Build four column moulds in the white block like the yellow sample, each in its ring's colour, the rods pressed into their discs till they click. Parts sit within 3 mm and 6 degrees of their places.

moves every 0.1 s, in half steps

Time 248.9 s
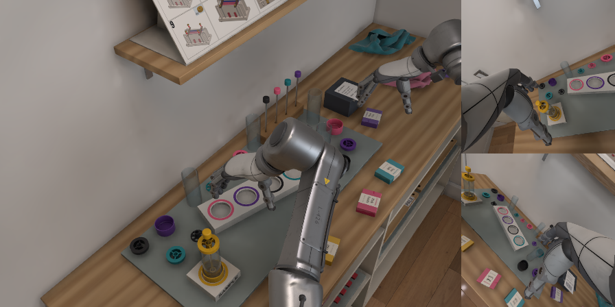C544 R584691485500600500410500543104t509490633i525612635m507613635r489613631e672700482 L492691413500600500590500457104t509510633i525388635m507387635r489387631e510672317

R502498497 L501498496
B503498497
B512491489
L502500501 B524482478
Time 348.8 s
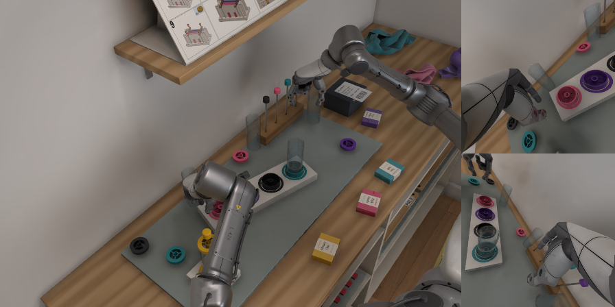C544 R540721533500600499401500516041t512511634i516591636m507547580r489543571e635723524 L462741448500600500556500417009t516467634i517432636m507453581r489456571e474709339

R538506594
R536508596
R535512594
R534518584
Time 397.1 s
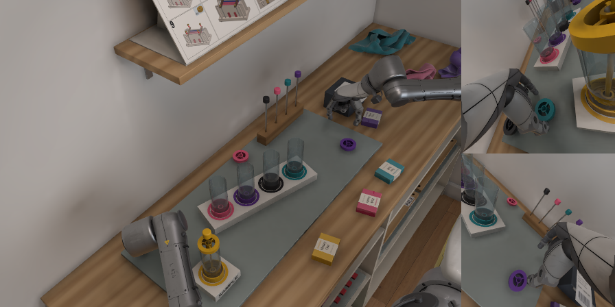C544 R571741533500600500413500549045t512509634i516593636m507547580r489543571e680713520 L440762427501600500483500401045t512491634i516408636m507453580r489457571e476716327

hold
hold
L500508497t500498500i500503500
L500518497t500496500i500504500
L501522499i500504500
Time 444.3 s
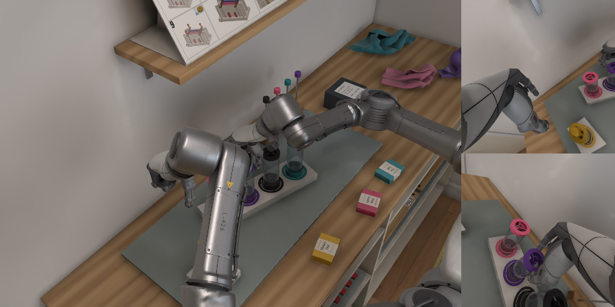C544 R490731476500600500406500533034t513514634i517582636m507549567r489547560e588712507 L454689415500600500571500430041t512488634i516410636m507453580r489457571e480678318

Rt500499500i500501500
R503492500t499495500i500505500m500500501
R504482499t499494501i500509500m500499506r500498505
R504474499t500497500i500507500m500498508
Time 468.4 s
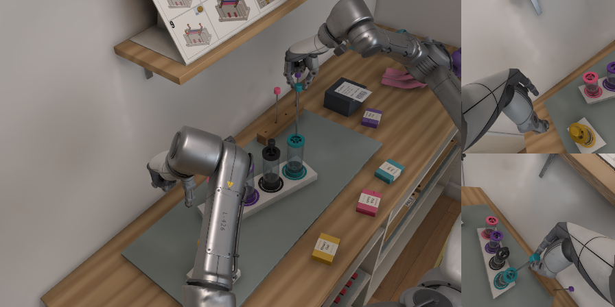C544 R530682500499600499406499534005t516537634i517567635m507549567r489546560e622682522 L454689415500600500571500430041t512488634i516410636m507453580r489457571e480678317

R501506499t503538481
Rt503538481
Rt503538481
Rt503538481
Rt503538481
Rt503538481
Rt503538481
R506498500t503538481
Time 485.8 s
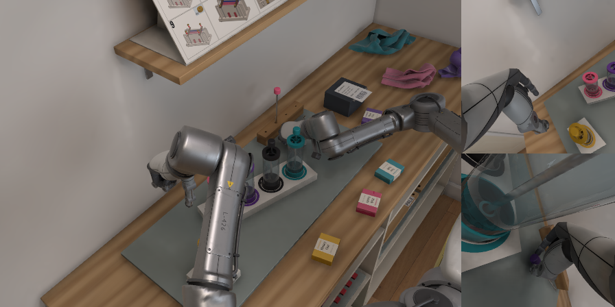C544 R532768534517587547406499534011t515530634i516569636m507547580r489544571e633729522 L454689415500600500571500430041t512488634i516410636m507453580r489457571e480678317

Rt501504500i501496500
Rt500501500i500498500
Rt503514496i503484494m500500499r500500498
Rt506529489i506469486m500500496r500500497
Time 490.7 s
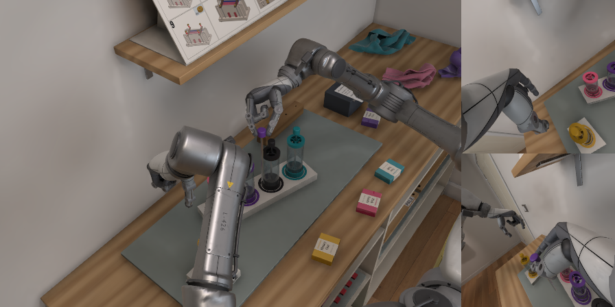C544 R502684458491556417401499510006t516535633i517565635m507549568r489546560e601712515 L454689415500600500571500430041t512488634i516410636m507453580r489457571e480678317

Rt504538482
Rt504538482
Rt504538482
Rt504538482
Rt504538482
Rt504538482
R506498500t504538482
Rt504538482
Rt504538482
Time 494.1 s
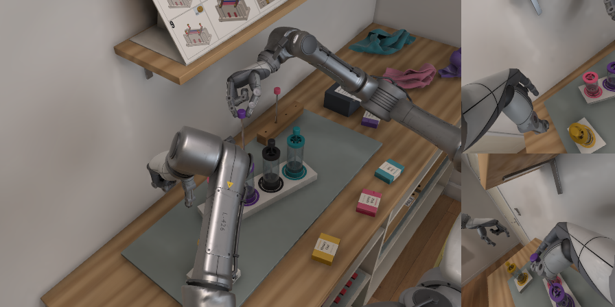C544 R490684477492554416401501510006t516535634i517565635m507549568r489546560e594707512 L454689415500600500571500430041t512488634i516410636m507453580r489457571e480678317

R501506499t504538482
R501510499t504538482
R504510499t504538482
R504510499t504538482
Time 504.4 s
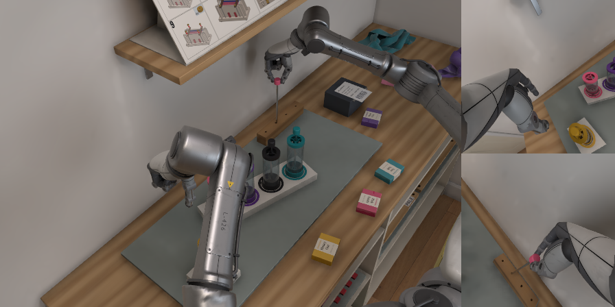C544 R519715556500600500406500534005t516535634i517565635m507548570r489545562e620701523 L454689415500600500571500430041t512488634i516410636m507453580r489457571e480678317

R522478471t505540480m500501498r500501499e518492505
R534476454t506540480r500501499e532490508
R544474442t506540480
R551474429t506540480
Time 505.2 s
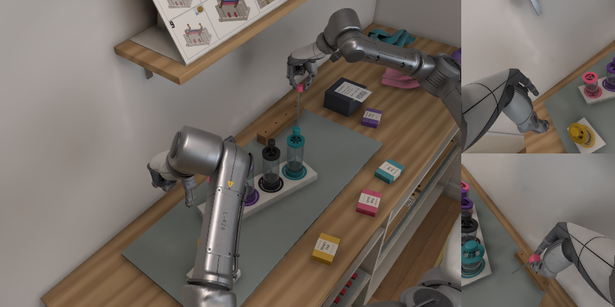C544 R536706532499600501406499534006t516535634i517565635m507549568r489546560e638698526 L454689415500600500571500430041t512488634i516410636m507453580r489457571e480678317

R534486454t506540480
R525490465t506540480
R516492476t506540480
R509494486t506540480
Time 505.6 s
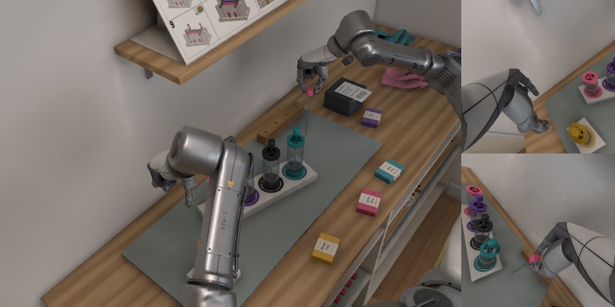C544 R541703524500600501406499534006t516535634i517565635m507549568r489546560e642697527 L454689415500600500571500430041t512488634i516410636m507453580r489457571e480678317

Rt506540480
Rt506540480
R501498499499500499500t506540480
Rt506540480
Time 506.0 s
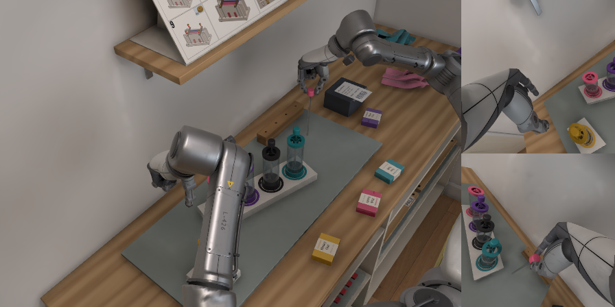C544 R542703523500600500406500534006t516535634i517565635m507549568r489546560e642697527 L454689416500600500571500430041t512488634i516410636m507453580r489457571e480678317

Rt506540480
R501496499t506540480
R503478497t506540480
R502458493t506540480
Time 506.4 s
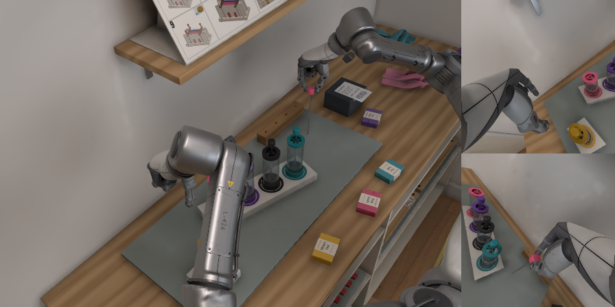C544 R542700523501600500406501534006t516535634i517565635m507549568r489546560e642696526 L454689416500600500571500430041t512488634i516410636m507453580r489457571e480678317

R500438480t506540480
R498426463t506540480
R496426438t506540480
R493436418t506540480
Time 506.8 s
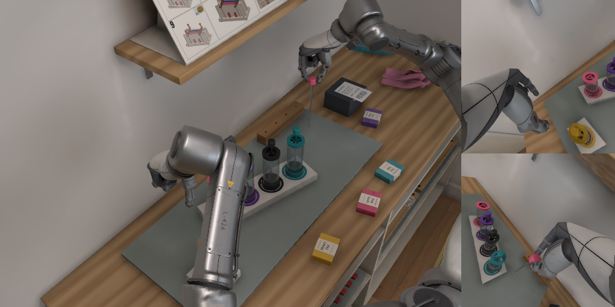C544 R541686513500600500406500534006t516535634i517565635m507549568r489546560e636688525 L454689416500600500571500430041t512488634i516410636m507453580r489457571e480678317

R492454402t506540480
R491470395499500501500t506540480
R490484391t506540480e456470486
R487490391t506540480e462452481
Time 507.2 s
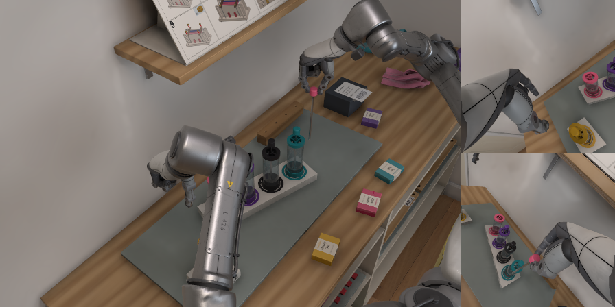C544 R538681491500600500406500534006t516535634i517565635m507549568r489546560e626680523 L454689415500600500571500430041t512488634i516410636m507453580r489457571e480678317

R478494391t506540480e454454478
R465496395t506540480
R447496407t506540480
R431498419t506540480
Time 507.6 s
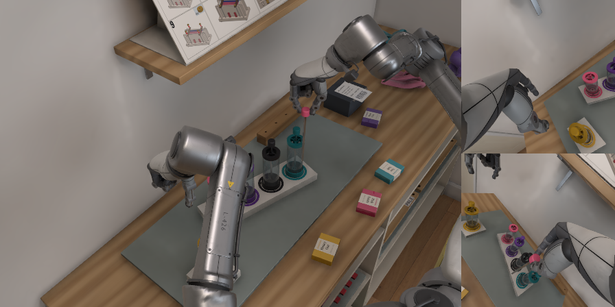C544 R529680469500600500406500534006t516535634i517565635m507549568r489546560e613672516 L454689415500600500571500430041t512488634i516410636m507453580r489457571e480678317

R416498439t506540480
R405496458t506540480
R399496478t506540480
R395498495t506540480
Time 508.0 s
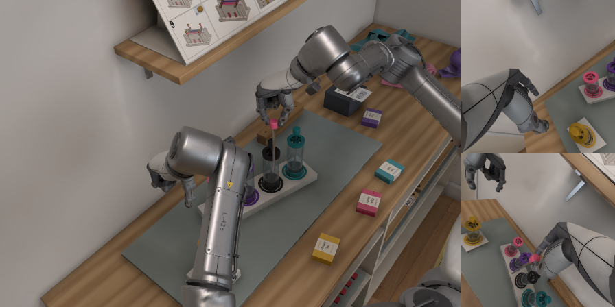C544 R507680461501600499406501534006t516535634i517565635m507549568r489546560e594669506 L454689415500600500571500430041t512488634i516410636m507453580r489457571e480678317

R394498505t506540480
R394498510t506540480
R398498512t506540480
R408500511498500504500t506540480
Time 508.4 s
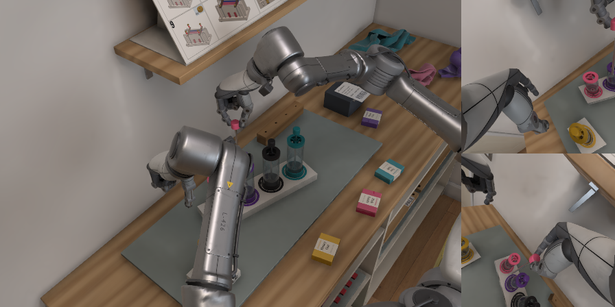C544 R484680462502600499406502534006t516535634i517565635m507549568r489546560e580669494 L454689415500600500571500430041t512488634i516410636m507453580r489457571e480678317

R423502510t506540480
R438504510t506540480
R460510508t506540480
R480512505t506540480
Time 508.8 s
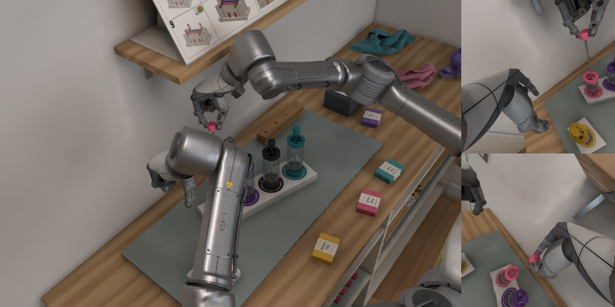C544 R471682463501600498406501534006t516535634i517565635m507549568r489546560e572669484 L454689415500600500571500430041t512488634i516410636m507453580r489457571e480678317

R496510507t506540480
R501504504t506540480
Rt506540480
Rt506540480
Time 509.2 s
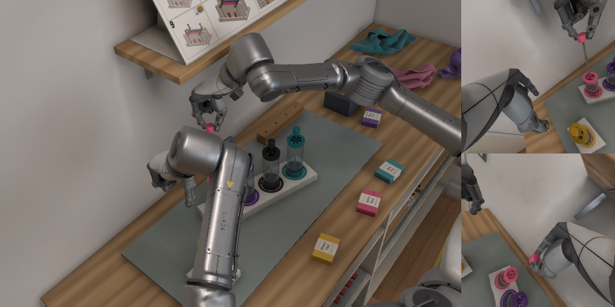C544 R471683463500600498406501534006t516535634i517565635m507549568r489546560e571670484 L454689415500600500571500430041t512488634i516410636m507453580r489457571e480678317

Rt506540480
Rt506540480
Rt506540480
Rt506540480
R506498503t506540480
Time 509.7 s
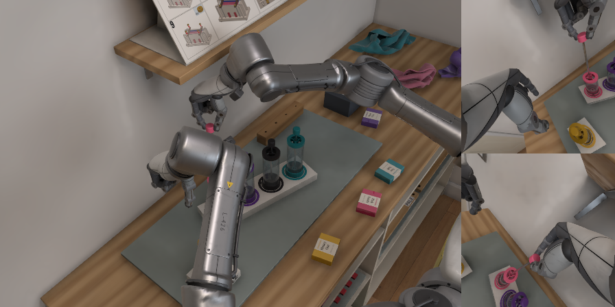C544 R471683464500600498406501534006t516535634i517565635m507549568r489546560e571670484 L454689415500600500571500430041t512488634i516410636m507453580r489457571e480678317

Rt506540480
R506496503t506540480
Rt507540480
R506498500t507540480
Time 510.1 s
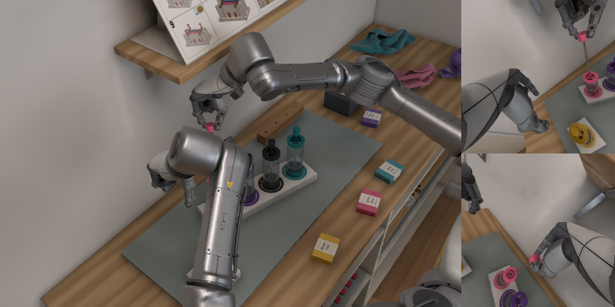C544 R471683464500600498406501534006t516535634i517565635m507549568r489546560e571670485 L454689415500600500571500430041t512488634i516410636m507453580r489457571e480678317

Rt507540480
Rt507540480
Rt507540480
Rt507540480
Rt507540480
Rt507540480
R504500499t507540480
R504504499t507540480
R504508499t507540480
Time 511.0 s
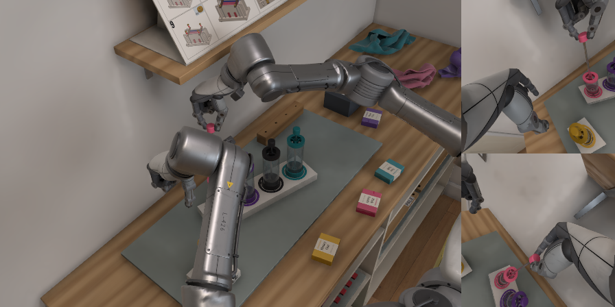C544 R471683464500600498406501534006t516535634i517565635m507549568r489546560e571671485 L454689415500600500571500430041t512488634i516410636m507453580r489457571e480678317

R504510499t507540480
R503512500t507540480
R503512500t507540480
R504508499t507540480
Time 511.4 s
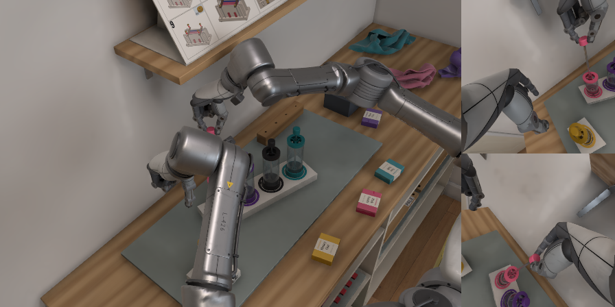C544 R471686464500600498406500534006t516535634i517565635m507549568r489546560e571673486 L454689415500600500571500430041t512488634i516410636m507453580r489457571e480678317

Rt507540480
Rt507540480
Rt507540480
Rt507540480
R504506502t507540480
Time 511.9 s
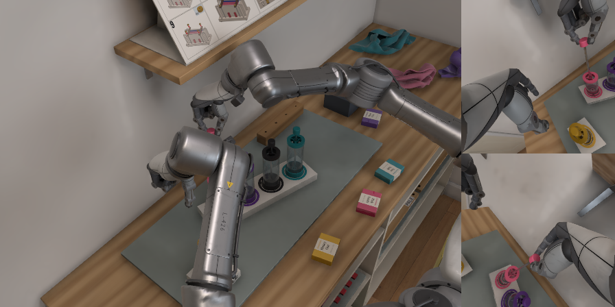C544 R471687464500600498406500534006t516535634i517565635m507549568r489546560e571673486 L454689415500600500571500430041t512488634i516410636m507453580r489457571e480678317

R504522502t507540480
R504540502t507540480
R504554502t507540480
R503562500t507540480
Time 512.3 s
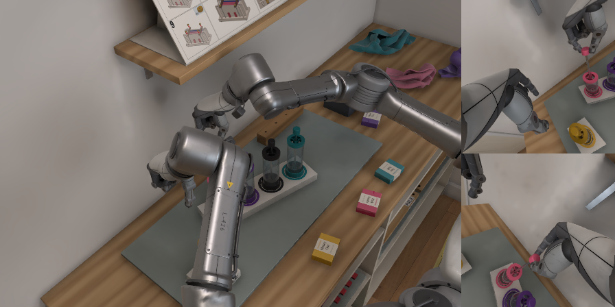C544 R471697464500600498406501534006t516535634i517565635m507549568r489546560e572678489 L454689415500600500571500430041t512488634i516410636m507453580r489457571e480678317

R503570500t507540480
R504568499t507540480
R506560500t507540480
R506548500t507540480
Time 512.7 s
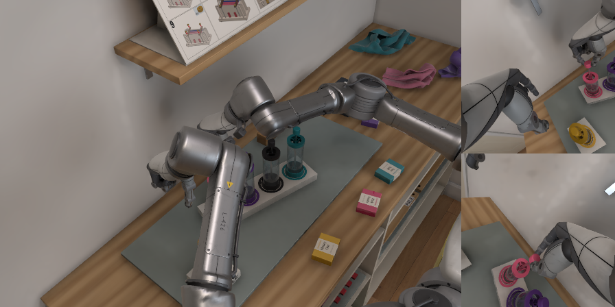C544 R471711464500600498406500534006t516535634i517565635m507549568r489546560e572688492 L454689415500600500571500430041t512488634i516410636m507453580r489457571e480678317

R503536500t507540480
R503526500t507540480
R503518500t507540480
R503516500t507540480
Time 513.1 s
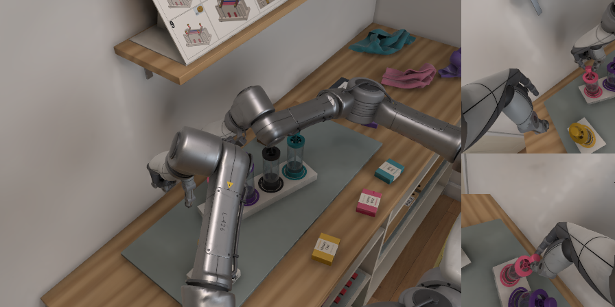C544 R471717464500600498406500534006t516535634i517565635m507549568r489546560e573692494 L454689415500600500571500430041t512488634i516410636m507453580r489457571e480678317

R503516500
R506514500
R506512500
R503512500
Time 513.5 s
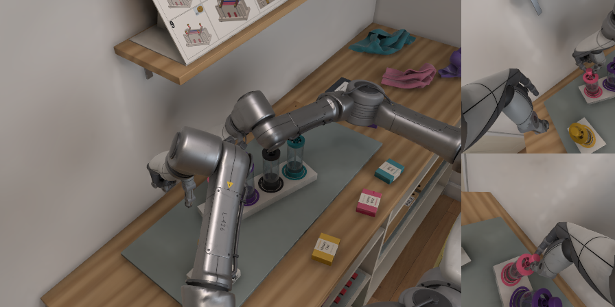C544 R471720464500600498406500534006t516535634i517565635m507549568r489546560e573695494 L454689415500600500571500430041t512488634i516410636m507453580r489457571e480678317

R503514500
R503520500
R503526500
R501528501t507539481i508460478
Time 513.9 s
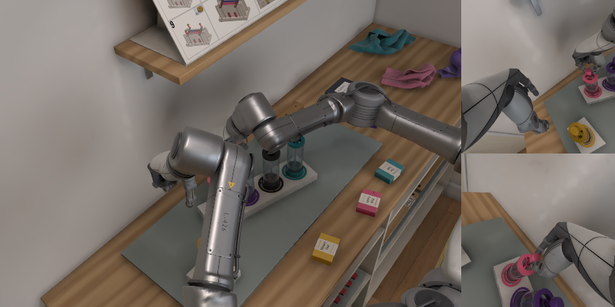C544 R471721463499600499406499534005t516536634i517566635m507549568r489546560e573696494 L454689415500600500571500430041t512488634i516410636m507453580r489457571e480678317

R503528503t505539481
Rt505539481
Rt505539481
Rt505539481
R501520501t502523492i504476491
R501504501t500502500i500497500
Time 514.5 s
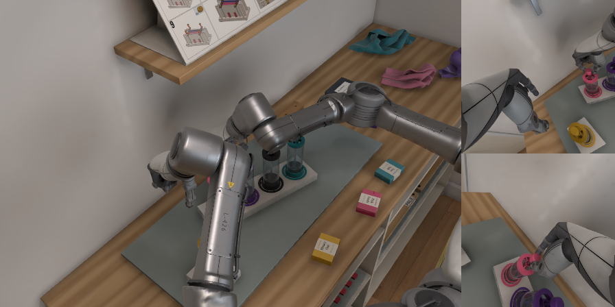C544 R471721464499600498406499534005t516536634i517566635m507549568r489546560e573696494 L454689415500600500571500430041t512488634i516410636m507453580r489457571e480678318

R503496500500500497500t500499500i500501500
hold
Rt500500499i500500499
R506496500i500501500
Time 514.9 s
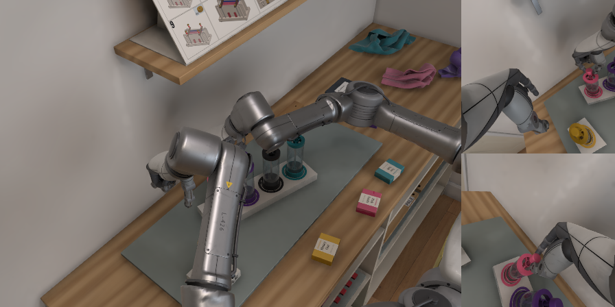C544 R471721464500600498406501534009t516533634i517568636m507549568r489546560e573695494 L454689415500600500571500430041t512488634i516410636m507453580r489457571e480678318

R506490500t500497500i500504500
R503474500t499492500i500508500m500498504r500498505
R507460493t499490500i500510499m500499504e496472493
R520452481t498490500i500510500m499498508r500499506e503468497
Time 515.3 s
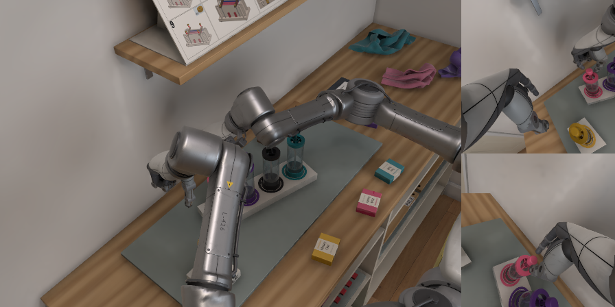C544 R471716463500600498406501534019t515526634i516576635m507547571r489545564e573692493 L454689415500600500571500430041t512488634i516410636m507453580r489457571e480678317

R538454464t499490500i500510500m499500507r500499506
R552462447t499490500i500510500m500500506r500499506
R559470435501500499500m500500504
R565476429m500500502
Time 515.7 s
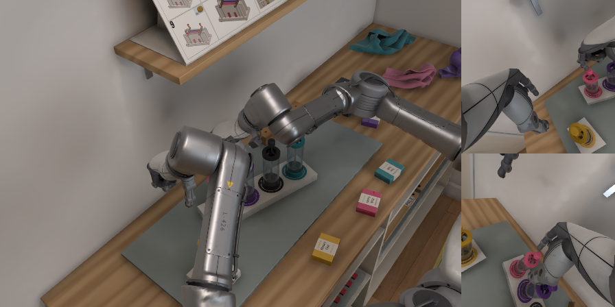C544 R481708453500600499406500534036t513515634i516588635m507547579r489543571e574687494 L454689415500600500571500430041t512488634i516410636m507453580r489457571e480678318

R564480431
R559484435
R555488442
R548490452501498499500e496486493
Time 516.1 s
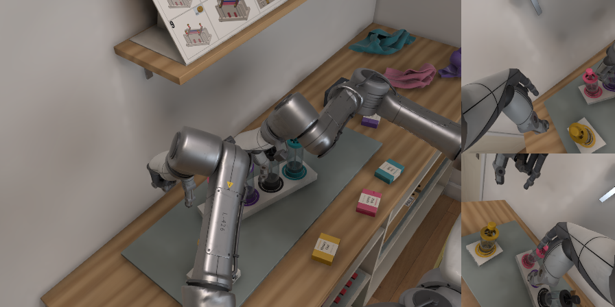C544 R493705439500600500406500534038t513513634i516589635m507547580r489543571e574685494 L454689415500600500571500430041t512488634i516410636m507453580r489457571e480678318

R538492461e496486493
R529494470
R522496479
hold
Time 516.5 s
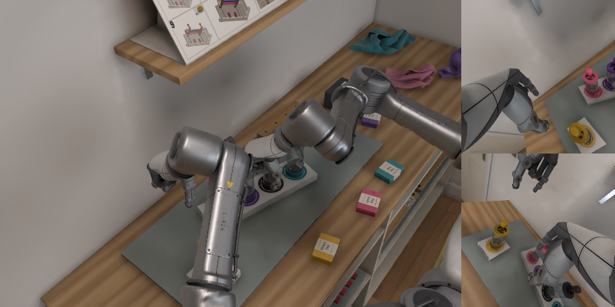C544 R499704432500600500406500533038t513513634i516589635m507547580r489543571e574683492 L454689415500600500571500430041t512488634i516410636m507453580r489457571e480678318

hold
hold
hold
hold
R503498497
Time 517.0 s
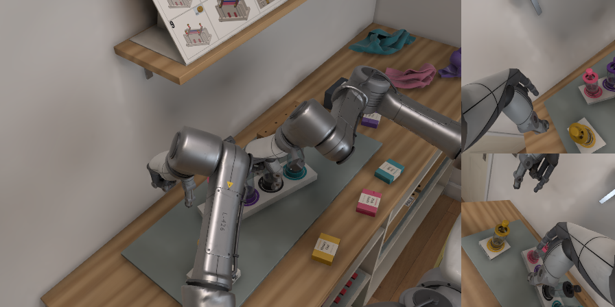C544 R499704432500600500406500533038t513513634i516589635m507547580r489543571e574683492 L454689415500600500571500430041t512488634i516410636m507453580r489457571e480678318

hold
hold
hold
R503498500
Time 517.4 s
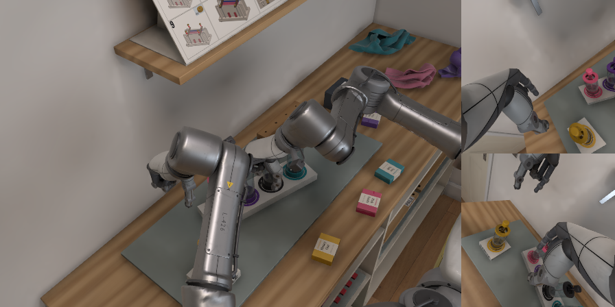C544 R499704432500600500406500533038t513513634i516589635m507547580r489543571e573682492 L454689415500600500571500430041t512488634i516410636m507453580r489457571e480678318

hold
hold
hold
hold
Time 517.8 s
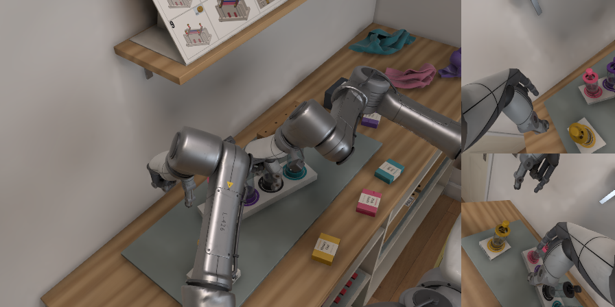C544 R499704432500600500406500533038t513513634i516589635m507547580r489543571e573682492 L454689415500600500571500430041t512488634i516410636m507453580r489457571e480678318

hold
hold
hold
hold
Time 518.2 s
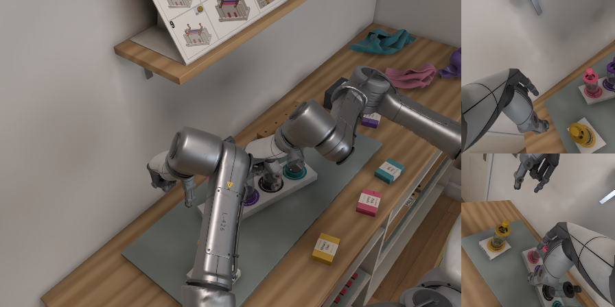C544 R499704432500600500406500533038t513513634i516589635m507547580r489543571e573682492 L454689415500600500571500430041t512488634i516410636m507453580r489457571e480678318

done
